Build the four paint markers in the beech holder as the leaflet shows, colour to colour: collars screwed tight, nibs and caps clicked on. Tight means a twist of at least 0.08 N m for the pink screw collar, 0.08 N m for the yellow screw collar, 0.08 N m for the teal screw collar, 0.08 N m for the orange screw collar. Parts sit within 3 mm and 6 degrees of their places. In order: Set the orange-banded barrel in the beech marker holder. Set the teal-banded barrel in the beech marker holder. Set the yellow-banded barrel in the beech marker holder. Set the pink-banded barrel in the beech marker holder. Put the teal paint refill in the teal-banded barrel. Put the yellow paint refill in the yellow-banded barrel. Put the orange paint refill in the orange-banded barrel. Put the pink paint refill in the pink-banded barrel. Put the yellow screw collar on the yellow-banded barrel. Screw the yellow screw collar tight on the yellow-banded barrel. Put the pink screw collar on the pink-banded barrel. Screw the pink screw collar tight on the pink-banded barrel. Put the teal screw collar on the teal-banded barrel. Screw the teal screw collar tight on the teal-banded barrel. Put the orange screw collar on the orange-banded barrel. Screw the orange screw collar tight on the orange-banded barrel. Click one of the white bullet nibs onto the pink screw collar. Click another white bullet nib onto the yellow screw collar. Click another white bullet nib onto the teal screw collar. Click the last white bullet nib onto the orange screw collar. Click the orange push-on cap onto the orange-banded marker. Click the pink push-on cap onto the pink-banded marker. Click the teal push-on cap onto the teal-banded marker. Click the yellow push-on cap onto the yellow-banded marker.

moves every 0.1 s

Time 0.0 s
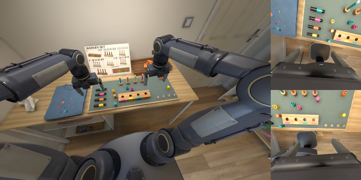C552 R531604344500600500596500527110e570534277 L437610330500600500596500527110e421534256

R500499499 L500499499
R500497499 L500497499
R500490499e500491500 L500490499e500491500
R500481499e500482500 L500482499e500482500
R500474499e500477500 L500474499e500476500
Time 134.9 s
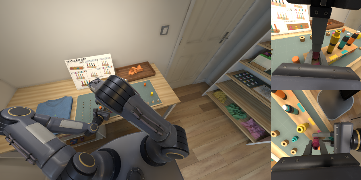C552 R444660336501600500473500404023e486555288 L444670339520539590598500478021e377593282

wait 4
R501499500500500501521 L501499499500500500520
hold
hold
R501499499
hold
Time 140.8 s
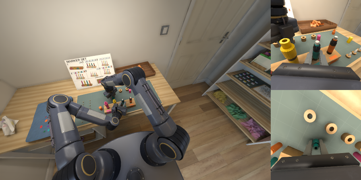C552 R448681364500600500563500577023e499576327 L476670348520539590598500479021e399607307

R506473496501483501500
R510470493501467501500
R512471492502455501500
R512478492503451501500
R512481492504448501500
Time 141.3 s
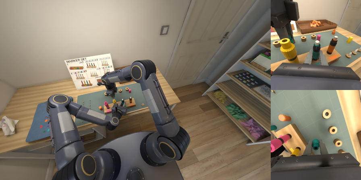C552 R453668361497600503500497600023e510566326 L476670348519538590598500479021e399607307

R512482491504448501500
R512483491504448500500
R513483491505449500500
R513484490505449499500
R514484490506448499500
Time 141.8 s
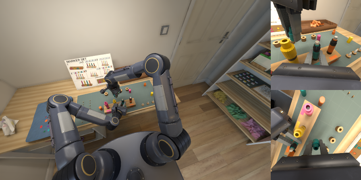C552 R459659357492599506420490559023e524559327 L476670348519539590598500479021e399607307

R514485490506449499500
R514485490506448499500
R514486489507448498500
R515486489508448498500
R516487488508449498500
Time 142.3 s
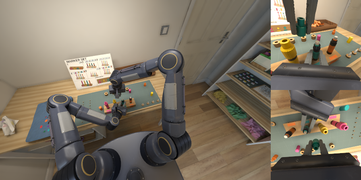C552 R466652352487599510405491469023e538556327 L476670348519539590598500479021e399607307

R517488488508451497500
R519489485508457497500
R521492484506467498500
R517499487503481499500
R510506493
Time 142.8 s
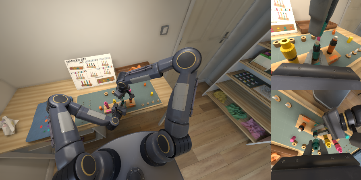C552 R475649345484598512438499421023e550553324 L475670348519539590598500479021e398607307

R504506496
R502502498500500500500
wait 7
R500500499
hold
hold
hold
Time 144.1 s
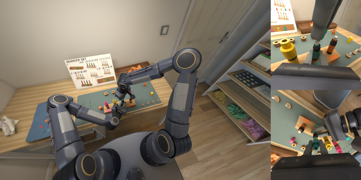C552 R475650345484598512438499421023e551553324 L476670348519539590598500479021e399607307

R500506499
R501513500
R502514499
R502510499
R501507499501500500500
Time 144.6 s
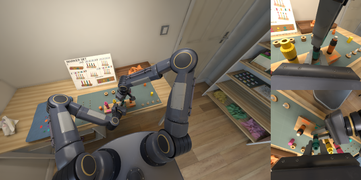C552 R476655345484598511438499421023e549555326 L476670348519539590598500479021e399607307

R500504499
R499502500
R497500501
R498500501498500498500
R498500500497500496500
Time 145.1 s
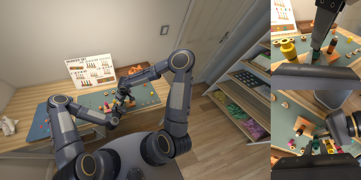C552 R475657345485598512438500421023e548556327 L475670348519539590598500479021e398607307

R499501500495500494500
R499502500494500492500
R500502500494500492500
R500501499495500493500
R500500499497500496500
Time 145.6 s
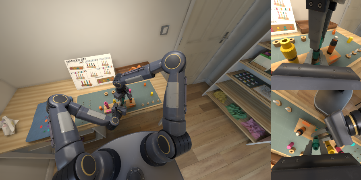C552 R475658345498600501438500421023e542560331 L475670348519539590598500479021e398607307

hold
hold
R500500499500523500500
R500500499500546500500
R500500499500557500500
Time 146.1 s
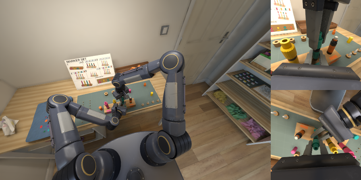C552 R475658345500600500423500436023e540558329 L475670348519539590598500479021e398607307

R500500499500558500500
R500500499500558500500
R500500499500559500500
R500500499500559500500
R500500499500559500500
